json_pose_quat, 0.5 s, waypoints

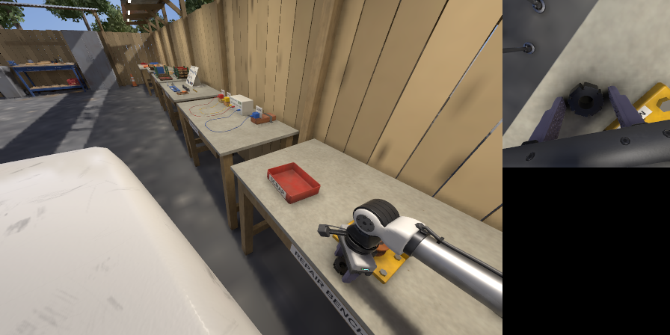R 586 25 13, 0 -1 -100, 80 60 0, 62. Base. Camera 233 61 537, 58 56 -59, 69 -72 0
{"arm": {"position": [0.586, 0.025, 0.013], "rotation": [0.002, 0.445, 0.896, -0.003], "gripper": 0.062}, "base": [0.000, 0.000, 0.000]}

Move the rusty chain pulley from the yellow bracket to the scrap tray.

{"arm": {"position": [0.586, 0.025, 0.048], "rotation": [0.002, 0.439, 0.898, -0.002], "gripper": 0.102}}
